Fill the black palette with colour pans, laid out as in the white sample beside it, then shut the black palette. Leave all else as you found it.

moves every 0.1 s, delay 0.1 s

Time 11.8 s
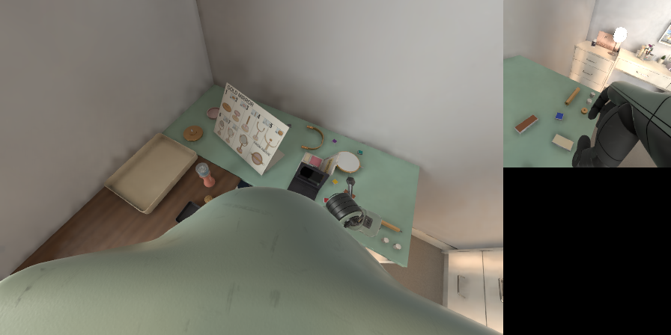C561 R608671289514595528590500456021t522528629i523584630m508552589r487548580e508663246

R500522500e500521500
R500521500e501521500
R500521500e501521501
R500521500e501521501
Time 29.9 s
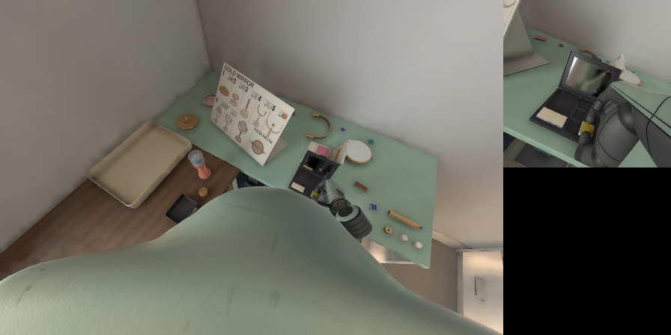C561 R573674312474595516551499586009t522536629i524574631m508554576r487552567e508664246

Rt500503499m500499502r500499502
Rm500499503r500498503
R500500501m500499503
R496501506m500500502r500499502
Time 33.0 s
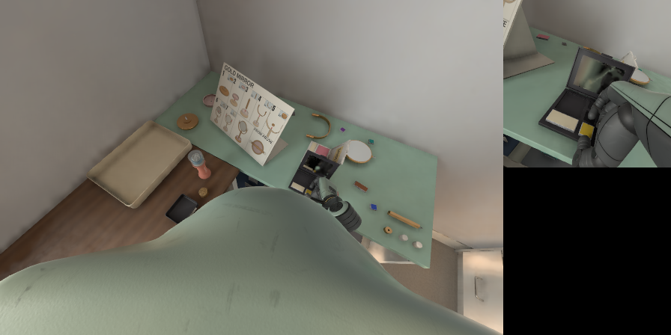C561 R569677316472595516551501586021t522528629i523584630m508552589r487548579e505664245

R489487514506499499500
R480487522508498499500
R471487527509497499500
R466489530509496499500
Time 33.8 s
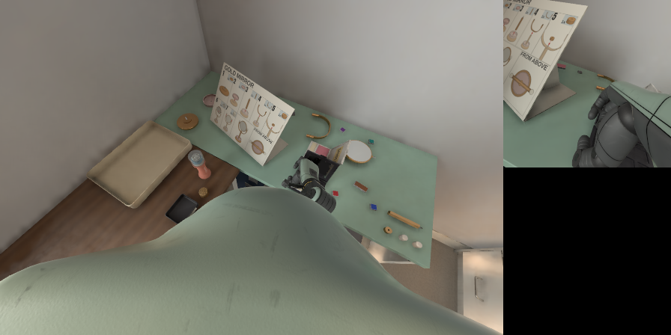C561 R548667336473591531544483588021t522528629i523584630m508552590r487548579e500664239

R484497547506496500500
R494499549504497501500
R504499550503497501500
R514501549502497500500
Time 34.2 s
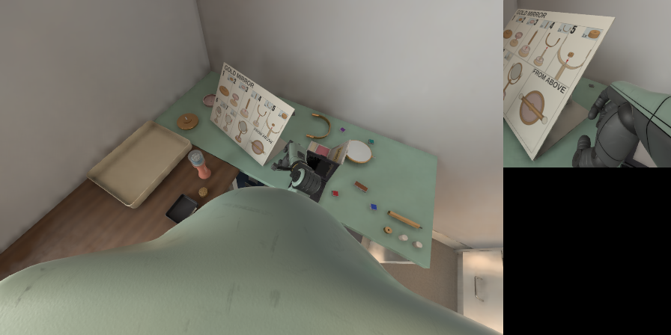C561 R540666357471589536539477589021t522528629i523584630m508552590r487548579e508664245

R521502548502497500500
R525503547501497500500
R527503545499497500500
R529504545497497499500
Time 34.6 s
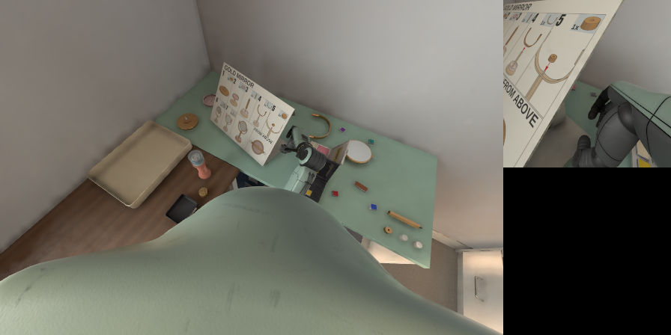C561 R548667378468588535534476591021t522528629i523584630m508552590r487548579e519662263

R529504545497497499500
R527504545496498499500
R526505544495498499500
R523505543494498499500
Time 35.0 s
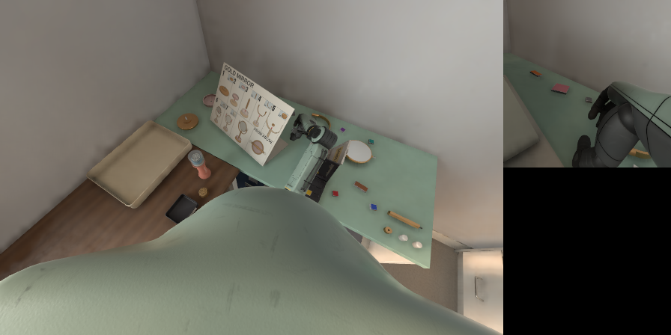C561 R559669398467590528529481594021t522528629i523584630m508552590r487548579e531655284

R518505541494499498500
R514505540494499498500
R511505538494500498500
R507504535494501498500
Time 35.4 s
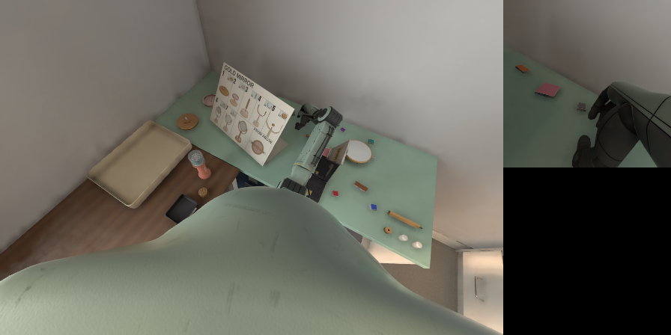C561 R567671416467593518526491596021t522528629i523584630m508552590r487548579e541641303

R504504529494501498500
R502503523495500498500
R500502514497500498500
R501500504499501499500
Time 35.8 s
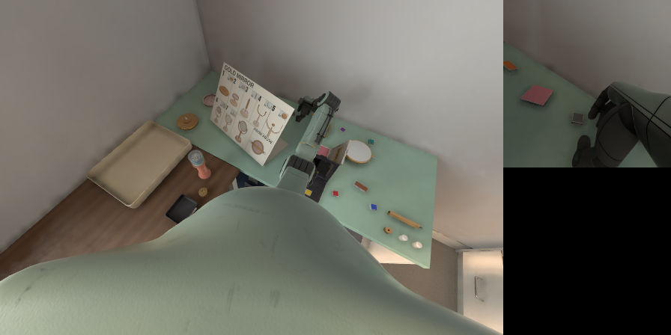C561 R568673429468594509525499597021t522528629i523584630m508552590r487548579e545627317

hold
hold
R496503507
R492507514
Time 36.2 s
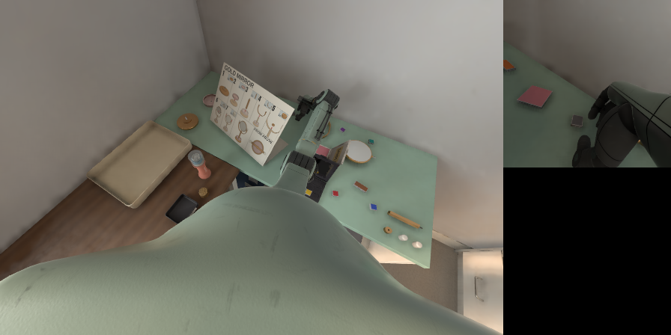C561 R569673430469595508526500597021t522528629i523584630m508552590r487548579e545626318

R491509516
R492510514
R495510508
R497510503
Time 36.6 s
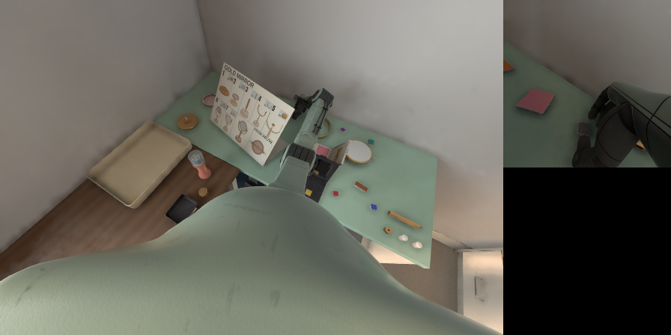C561 R565678436469595508526501597021t522528629i523584630m508552590r487548579e544620323

R499506501
R500502501
hold
hold
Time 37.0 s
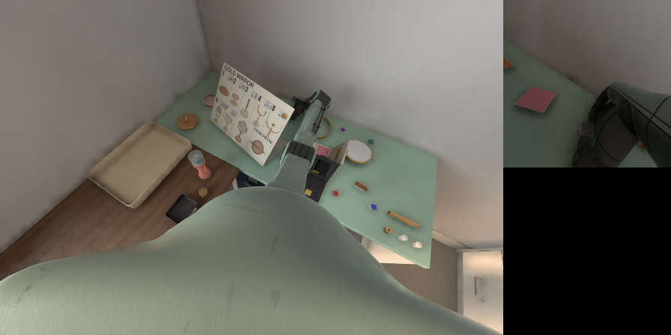C561 R564680437469595508526500597021t522528629i523584630m508552590r487548579e544619324

Rt500502500i500499500
Rt500505500i500495500
Rt500509500i501492501
Rt500510500i501490501
Rt500500499i500499499m500500499
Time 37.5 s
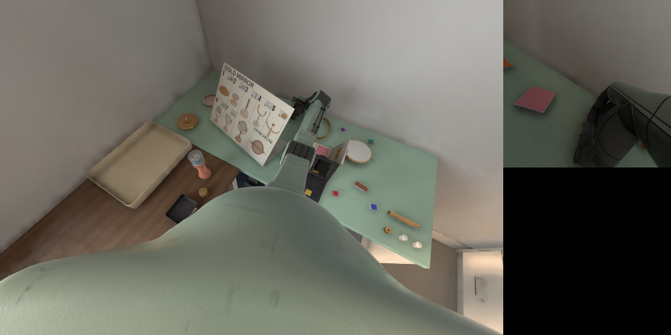C561 R564680437469595508526500597012t522535629i523578631m508552590r487548579e544619324

Rt500494500i500499500
Rt500496499i500497498
Rt500501499i501494499m500500497r500501497
Rt501504499i501495498m500500496r500500496
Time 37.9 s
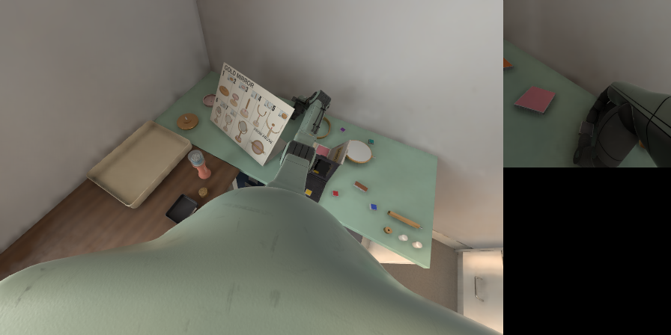C561 R564680437469595508526500597013t522532628i524575630m508552589r487548579e543619324

Rt500502501i500499501m500500501r500500501
Rt500501500i500499500
Rt499502499i500497499m500500501r500500501
Rt500504498i501495497m500500496r500500496
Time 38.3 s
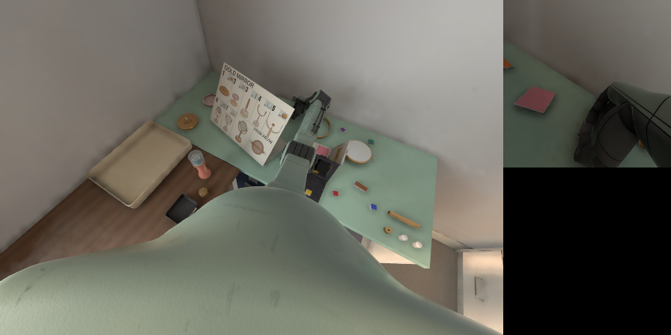C561 R564680437469595508526500597009t523534629i524573631m508552589r487548579e544619324

Rr500500496
Rt500506498i501493497m500500496r500500496
Rt500505498m500500496r500500497
Rm500500496r500500497
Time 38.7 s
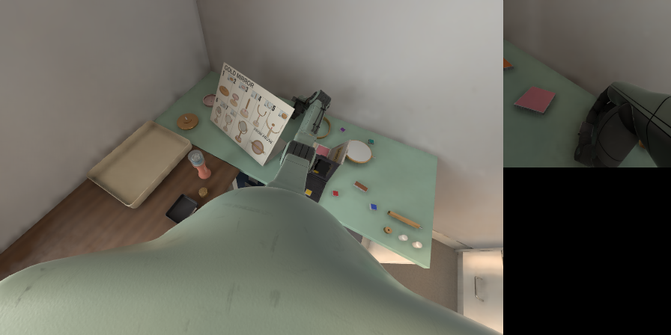C561 R564680437469595508526500597009t523535629i524574631m508552584r487548574e544619324

Rm500500496r500501497
hold
R500500500m500500497r500501497
R500495500
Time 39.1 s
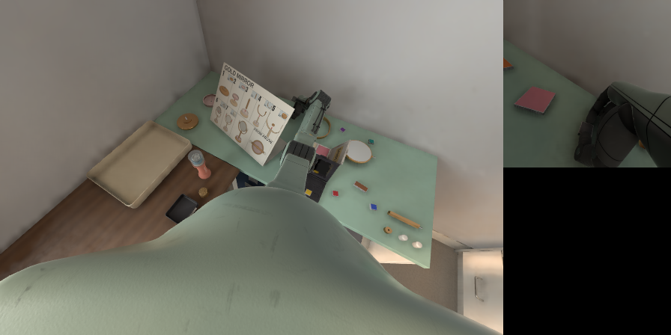C561 R564680437469595508526500597009t523535629i524574631m508552579r487549571e544619324

R500489499m500501498r500501497
R500483492502500501500
R499479484503501503500
R499477478503501504500m500501499r500502499
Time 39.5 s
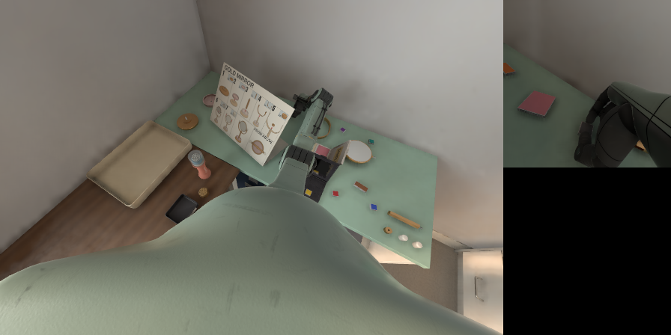C561 R564674434468594510526498596009t523535629i524574631m508553577r487550568e543622321

R500475474503501504500
R500475471503501504500
R499475467502501504500
R500475462502502504500
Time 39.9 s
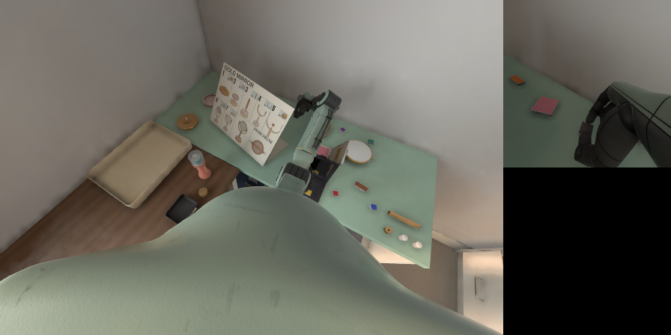C561 R564663423464592516529495596010t523535629i524574631m508554576r487552567e542634311

R499476458503502504500
R498478454503501504500
R496482452502501504500
R495485451501501504500
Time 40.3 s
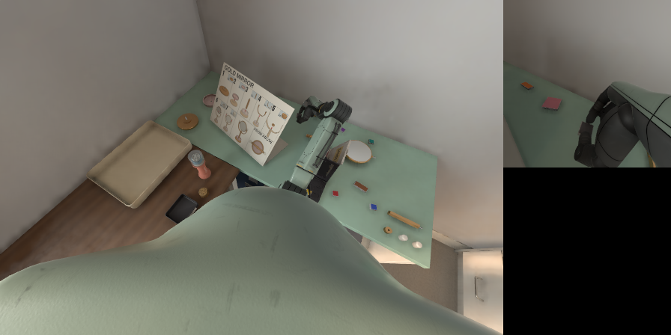C561 R563653404460589522533491594010t523535629i524574631m508554576r487552567e540644298

R494489450501501503500
R493492449501501502500
R491495449501501502500
R490498449500501502500
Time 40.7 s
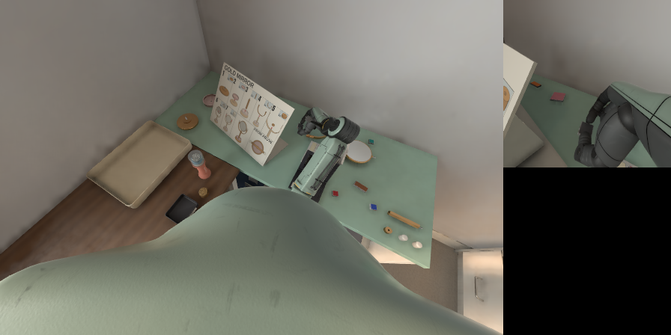C561 R561648382459587526536489593010t523535629i524574631m508554576r487552567e536653284

R488501449500502502500
R486503450500502502500
R485505451499501501500
R484506451499501501500
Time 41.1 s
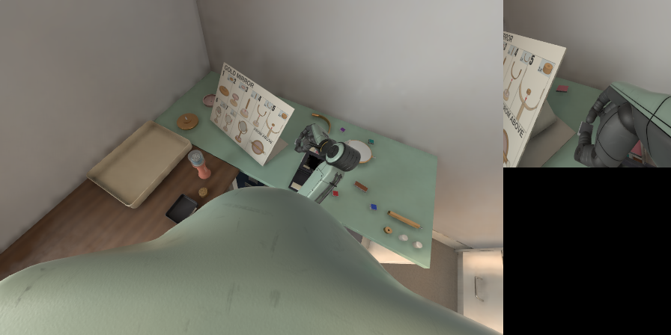C561 R555649360458586529540489591010t523535629i524574631m508554576r487552567e528660268

R483509451499502501500
R483510452498502500500
R483512453498501499500
R484514453498501499500
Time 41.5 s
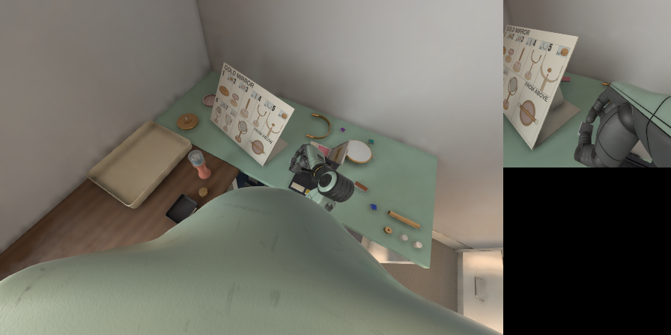C561 R548653338460587530543489590010t523535629i524574631m508554576r487552567e515664252

R486516453497502499500
R489518453496502499500t499505497
R499521456496502499500
R512523461496502498500
